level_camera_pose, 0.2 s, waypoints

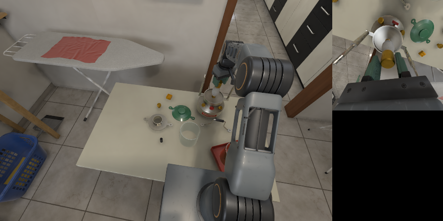R 278 578 576, 0 100 0, -93 0 -38, 38. Base. Camera 812, 0 83 56, 100 0 0
R570645394500600500407500462038 B500500500

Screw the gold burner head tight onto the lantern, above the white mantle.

R570645394500600500436500424038
